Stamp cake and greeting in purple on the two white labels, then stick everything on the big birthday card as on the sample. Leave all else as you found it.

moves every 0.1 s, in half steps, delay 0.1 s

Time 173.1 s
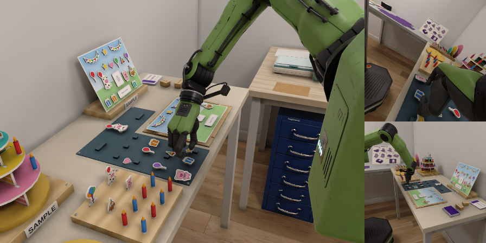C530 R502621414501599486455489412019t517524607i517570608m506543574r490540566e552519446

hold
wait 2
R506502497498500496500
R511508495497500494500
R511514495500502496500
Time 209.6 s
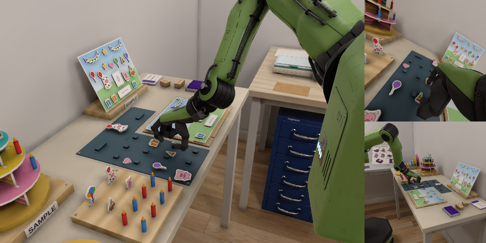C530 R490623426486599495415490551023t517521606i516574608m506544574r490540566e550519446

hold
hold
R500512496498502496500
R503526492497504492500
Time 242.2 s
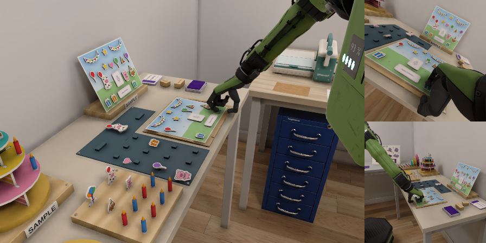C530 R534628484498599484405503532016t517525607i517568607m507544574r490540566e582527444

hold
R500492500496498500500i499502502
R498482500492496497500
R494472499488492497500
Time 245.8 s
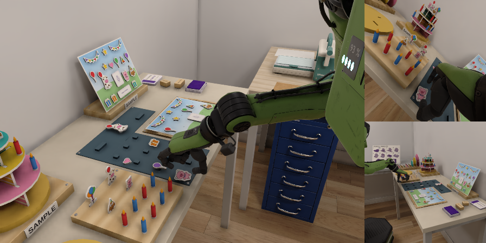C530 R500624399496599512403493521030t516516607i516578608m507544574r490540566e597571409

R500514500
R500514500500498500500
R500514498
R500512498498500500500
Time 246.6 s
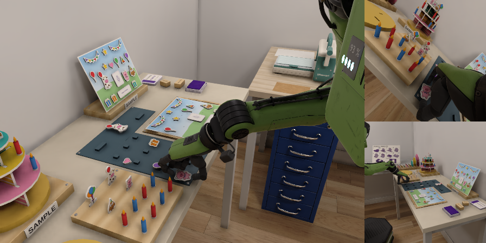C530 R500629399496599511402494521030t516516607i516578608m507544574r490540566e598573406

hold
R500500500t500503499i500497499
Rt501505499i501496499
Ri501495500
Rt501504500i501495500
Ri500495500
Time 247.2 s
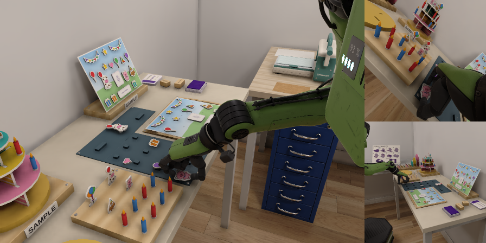C530 R500629399496599511402494521023t517521606i517573607m507544574r490540566e598573405

Ri500495500
Rt499499499i500498499
Rt500502499i501497498m500500497r500500497
hold
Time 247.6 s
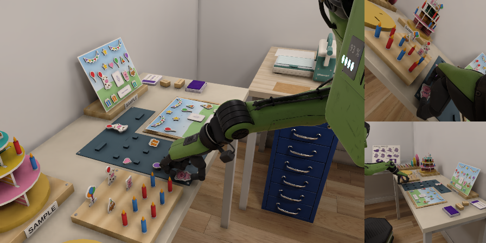C530 R500629399496599511402494521022t516520606i517571608m507544574r490540566e598573405

Rt500504499i500496499m500500497r500500497
Rm500500497r500500497
Rm500500497
Ri501495499m500500497r500500497
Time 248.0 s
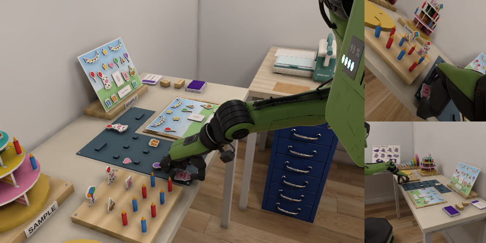C530 R500629399496599511402494521022t517521606i517572608m507544569r490540561e598573406

hold
R498492500m500500497r500501498
R498482500
R498472502502500502500
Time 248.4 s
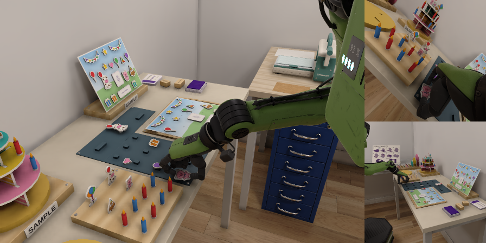C530 R500627399496599511402493521022t517521606i517572608m507544566r490541559e598573406

R499470510502502502500m500501499r500501499
R498474536499504506500
R494478568497504510500
R490484591493502511500
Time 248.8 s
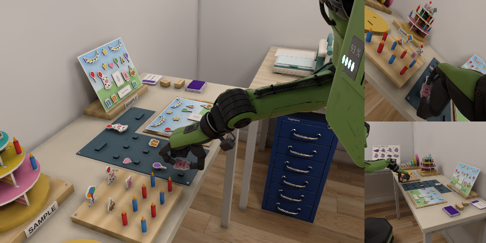C530 R500622404493599511403490523022t517521606i517572608m507545564r490542558e597567414

R482490603487500509500
R476494606483498504500
R474498606482498500500
R478500606482500498500
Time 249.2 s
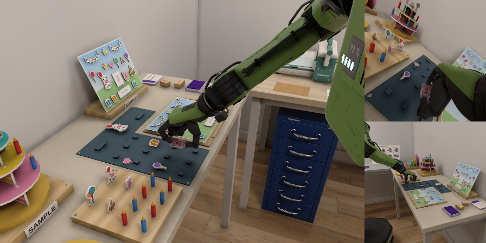C530 R496620425488599502403488523022t517521606i517572608m507545564r490542558e586538440

R486500607480500496500
R500502609480500496500
R512500606480502498500
R527498604480502498500
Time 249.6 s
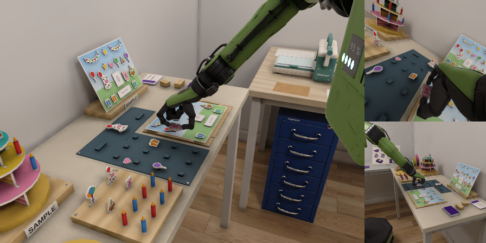C530 R494620448491599487403494524022t517521606i517572608m507545564r490542558e572521447

R539492599480502498500
R548486594482504500500
R554482589486504500500
R559476583488506501500
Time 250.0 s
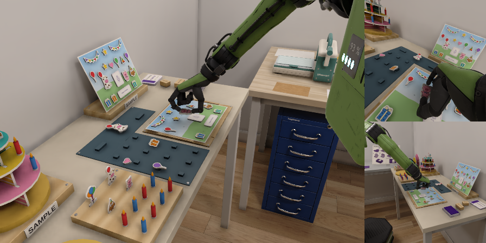C530 R503618468491596474404498527022t517521606i517572608m507545564r490542558e571520447

R560472575488506499500
R552474556490506499500
R540478539494504499500
R522488521
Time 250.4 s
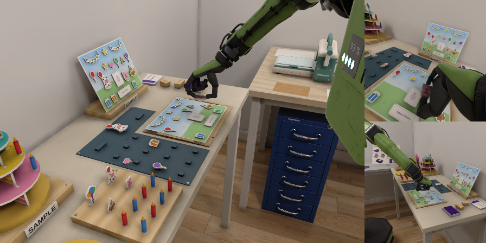C530 R515613482490594466405501531022t517521606i517572608m507545564r490542558e573521447

R507494507500500500500
hold
R498500498500500500500
hold
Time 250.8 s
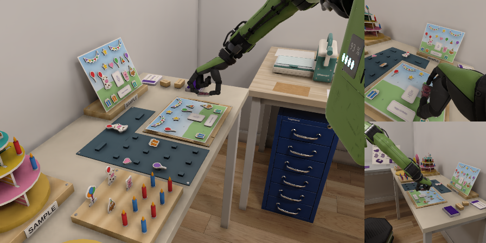C530 R517611484490593466405501531022t517521606i517572608m507545564r490542558e573521447

hold
R500504500
R500518500e500520500
R500534500e500536500
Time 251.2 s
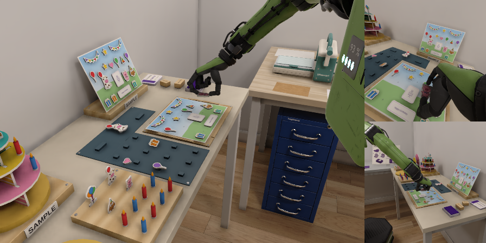C530 R516612483489593466405501531022t517521606i517572608m507545564r490542558e573522447

R500544500e502544500
R500544500e500546500
R500536500e500538500
R498518500e500522500
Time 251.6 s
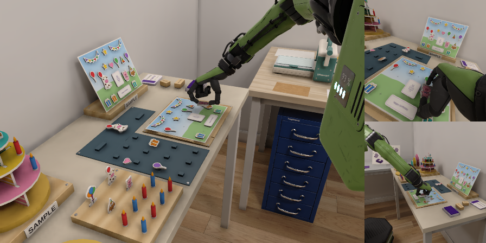C530 R517621483489593466405501531022t517521606i517572608m507545564r490542558e573530447

hold
hold
hold
hold
R502510498500506500500
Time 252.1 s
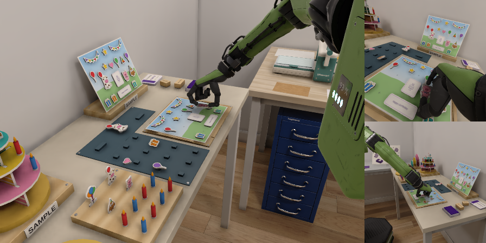C530 R516622483489593466405501531022t517521606i517572608m507545564r490542558e573532447

R500518498502510498500
R500520500504510498500
R500518500506506501500
R500516500506504501500
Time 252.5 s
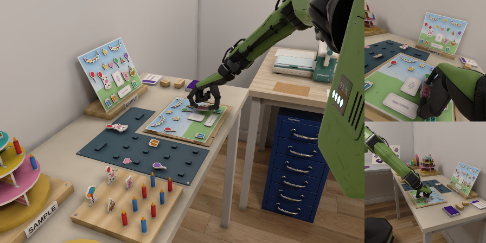C530 R516625483488594468407501536022t517521606i517572608m507545564r490542558e574533447

R500512500504504500500
R500506500
R500504500502500500500
R498502500502500500500
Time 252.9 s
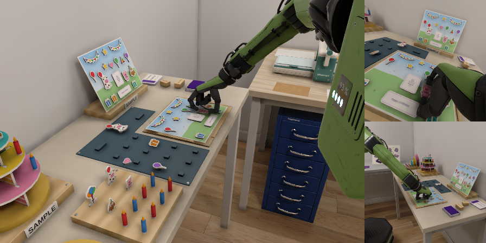C530 R517628483487595471408499539022t517521606i517572608m507545564r490542558e576535446

R498502500
R500502500
hold
R500502500500500500500
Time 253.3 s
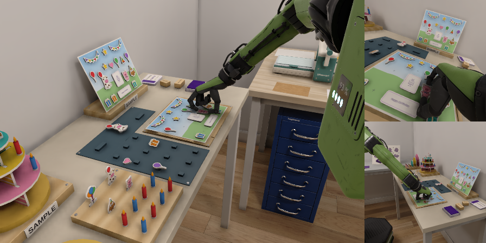C530 R516629484487595472408499539022t517521606i517572608m507545564r490542558e576535446

hold
hold
R500502500500500500500t499502499
R500500500t500501500i500498500
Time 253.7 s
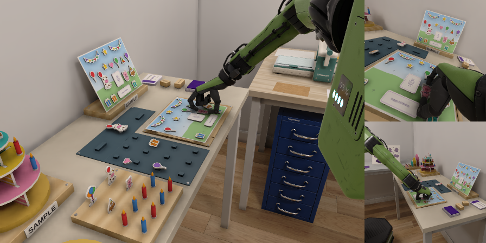C530 R516629484487595472408498539022t517521607i517572608m507545564r490542558e576535446

R500494500498498500500t500499500i500501500
R500490500496498498500t500498500i500502500
R504488496494496497500t499496500i500504500
R513490495492494499500t499498500i499504500m500499504r500499503
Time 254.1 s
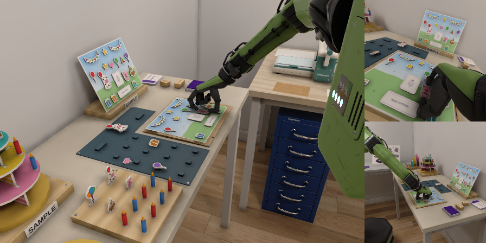C530 R516627484488595470408500538024t517520607i517573608m507545564r490542558e575535446

R527494491490492499500m500499507r500499505
R538500488490492497500m500499507r500498506
R527504491m500500505r500499505
R508506497500500500500
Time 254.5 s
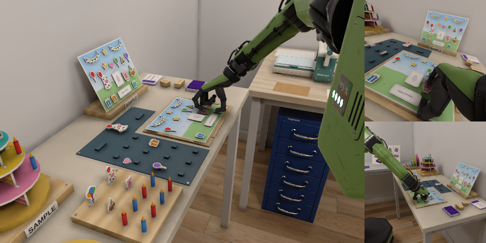C530 R522627482491593464406503533027t516518607i516576608m507543572r490540563e576534446

R500506498m500500502r500500502
R498504498502500500500
hold
R500504500
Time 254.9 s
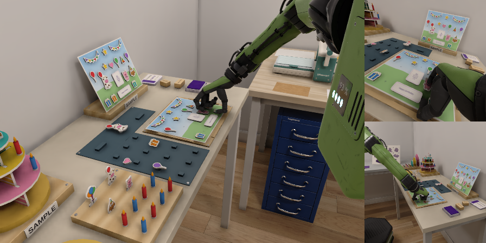C530 R523628481490593465406503533027t516518607i516576608m507543574r490540566e577535446

R500504500500502500500
R500504498
R502504498502502498500i500500501
R502506498
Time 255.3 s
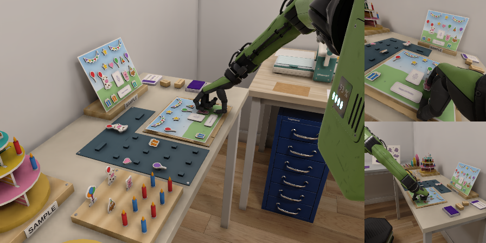C530 R522628481490593465406502534026t516518607i517575607m507543574r490540566e577536446

Ri499501501
hold
Ri499501502
hold
R502502498498500500500
R500496500496498500500i499502503
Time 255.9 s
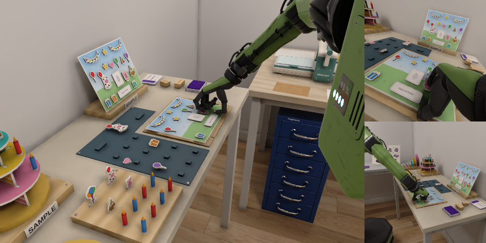C530 R522628481490594466406502534026t516518607i516575606m507543574r490540566e577535446

R500488502494496499500
R500476502492492499500
R500468502492488499500i500500499
R501464506502480502500
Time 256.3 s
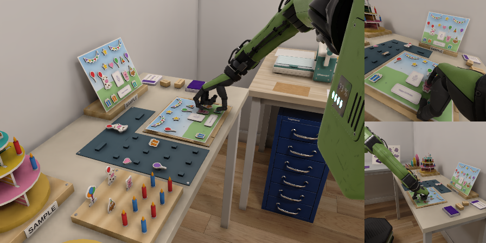C530 R522625482491592462405503530027t516518607i516577609m507543574r490540566e576534446

R505468511509472505500
R506470515515468508500i500499499
R508474515517468508500
R509476513519468508500
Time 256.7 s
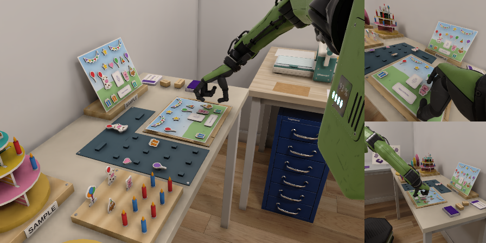C530 R523618485495594468401498511027t516518607i516576608m507543574r490540566e573532447

R509476513519468508500
R508476515519468508500
R509476513519468508500
R509476513519468508500
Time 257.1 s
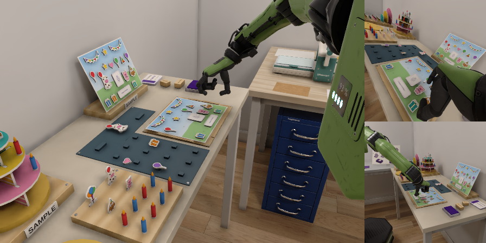C530 R525613488495598480401492486027t516518607i516576607m507543574r490540566e571531448

R509476513519468508500
R509476513519468508500
R509476513519468508500
R509476513519468508500
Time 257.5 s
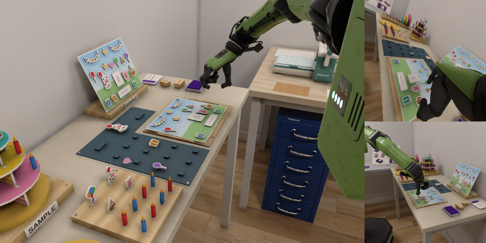C530 R527609492492599493408490462027t516518607i516576607m507543574r490540566e569529448

R509476513519470508500
R509476513519470508500
R509476513517470508500
R509482509513476506500
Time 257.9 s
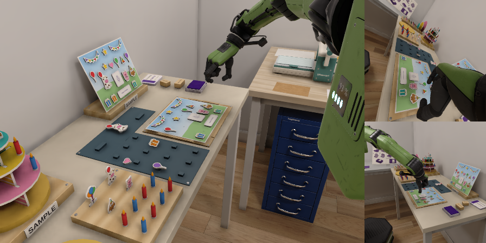C530 R529604495486599504420491441027t516518607i516576607m507543574r490540566e568528448

R507488507510484503500
R504492504506492503500
R500496500
hold
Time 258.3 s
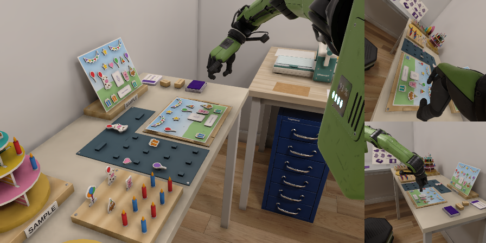C530 R530601497483598509427493432027t516518607i516575607m507543574r490540566e567527448

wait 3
B500500503
B500500512
B500500526
R496500498 B500500541
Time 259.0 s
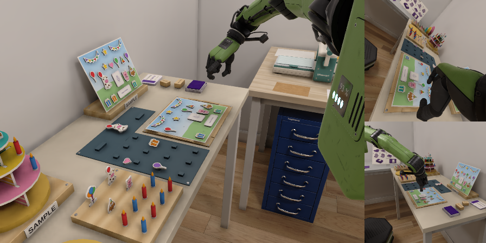C530 R528601496483598508427493432027t516518607i516575607m507543574r490540566e565527448

R494500497 B500500553
R494498497 B500500562
B500500570
B500500575
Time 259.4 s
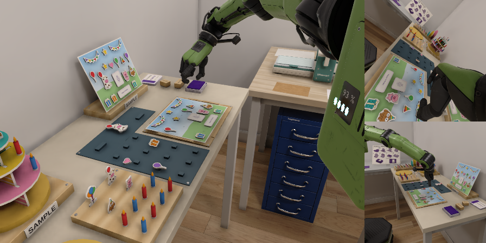C530 R502601487482598506438493422027t516518607i516575607m507543574r490540566e547527445

B500500577
R500500498502498500500 B500500576
B500500573
R500498498500500500500 B500500568
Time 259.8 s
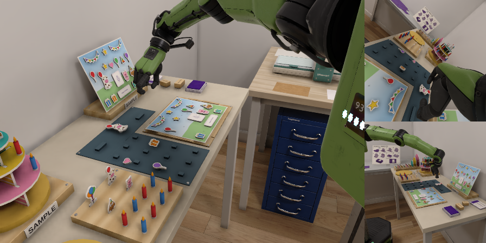C530 R467601466481598502457493410027t516518607i516575607m507543574r490540566e520527435

B500500561
R502498500 B500500550
B500500538
R504500502 B500500524
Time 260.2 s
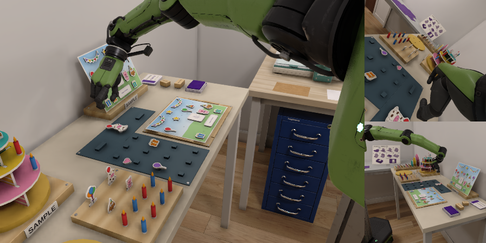C530 R442601443481598498475493404027t516518607i516575607m507543574r490540566e500527422

B500500511
R504500504 B496500507
B487500513
B477500525
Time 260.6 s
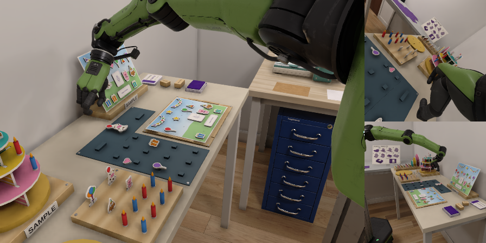C530 R437601437481598498479494402027t516518607i516575607m507543574r490540566e496527419

R502498498 B467499537
B458498548
B450497557
R500498500 B444497562
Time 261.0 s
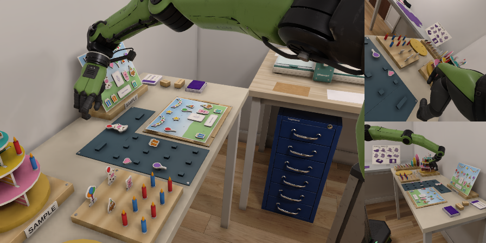C530 R437601429482598496489493401027t516518607i516575607m507543574r490540566e497527417

R500500500 B438496568
R500500500 B434496573
B431495577
B430495578
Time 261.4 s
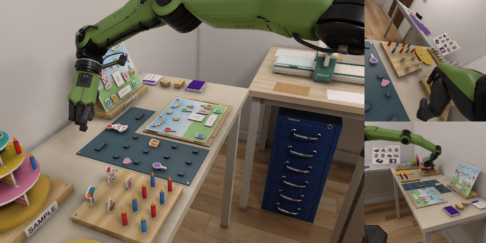C530 R438601414483598492509494401027t516518607i516575607m507543574r490540566e499527415

R500500500 B430495578
B432495575
B435495573
B439496567
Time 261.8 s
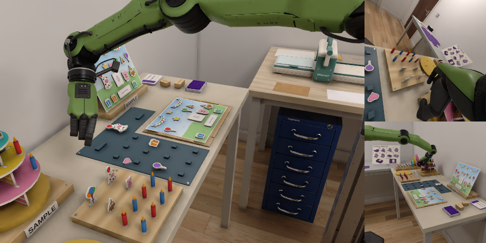C530 R444601398485598488532493405027t516518607i516575607m507543574r490540566e503527412

B445496560
B452497552
R500500500 B461498543
B470498531
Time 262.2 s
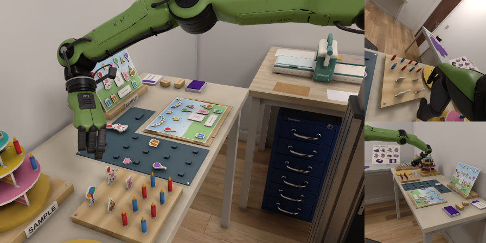C530 R451601386487598485549493413027t516518607i516575607m507543574r490540566e506527411

R500500500 B480499522
R498500500 B490499511
B492499503
R500500500 B484499501
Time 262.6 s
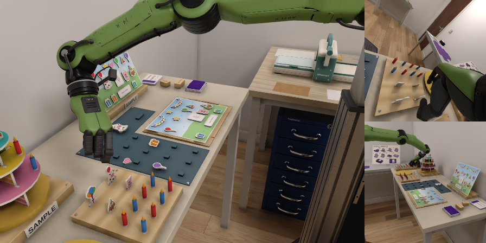C530 R454601383488598485555493417027t516518607i516575607m507543574r490540566e508527411

B468499501
B454499498
R503498510 B445499496
B443500495
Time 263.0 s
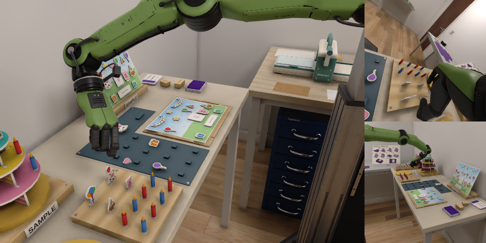C530 R456601392489598485556494417027t516518607i516575607m507543574r490540566e510527422

B447500495
B456500496
B469500497
B484500496
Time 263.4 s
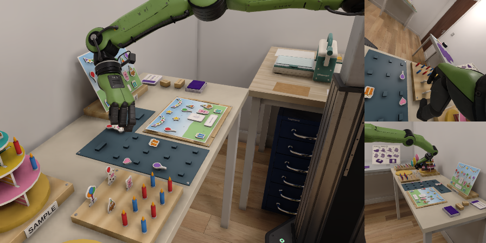C530 R461601415489598484555493417027t516518607i516575607m507543574r490540566e515527444

hold
hold
hold
hold
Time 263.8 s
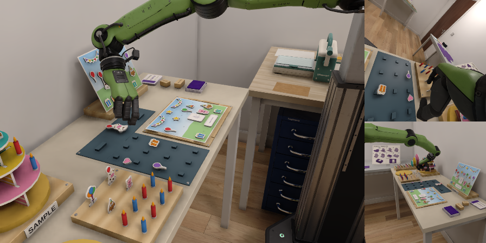C530 R462601421488598485554493416027t516518607i516575607m507543574r490540566e516527449

hold
hold
hold
hold
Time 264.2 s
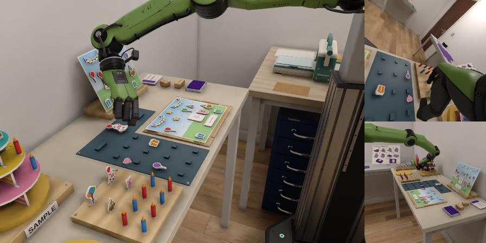C530 R462601420488598485555493416027t516518607i516575607m507543574r490540566e516527449

hold
hold
R495492489t501505500i501495500
R491484477500500502500
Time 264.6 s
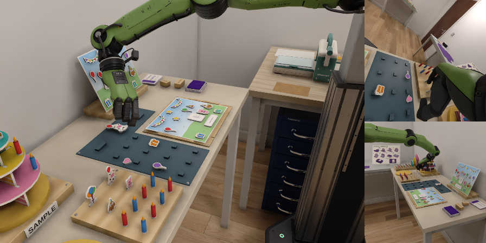C530 R462601420488598485555493417027t516518607i516575607m507543574r490540566e516527448

R489480473500500504500
R493480477502500504500i500498500
R498488486
Rt500498500i500499500
